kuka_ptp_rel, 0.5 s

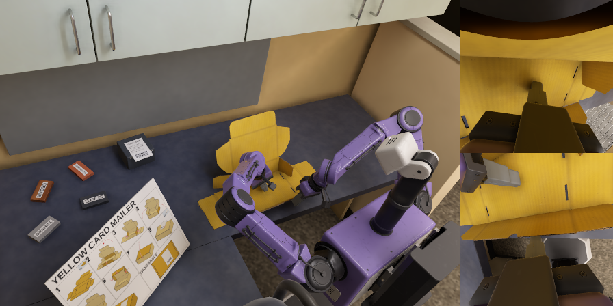R joints 134 28 65 133 -62 -61 122, 352 -2 65, 25 23 -94, -8 -96 -25, 0. L joints 120 27 52 97 -27 -56 50, 498 30 16, -5 -43 -90, -13 -89 43, 0. Torso joints 537. Base. Camera -155 815 1188, 53 -47 -71, -57 -81 11

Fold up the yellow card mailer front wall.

R: PTP_REL {A1 -8.44, A2 6.44, A3 -3.01, A4 -6.76, A5 -3.20, A6 4.71, A7 -13.21}
L: PTP_REL {A1 0.44, A2 0.19, A3 0.08, A4 0.26, A5 0.23, A6 -0.28, A7 0.20}
L: GRIP(0.3)
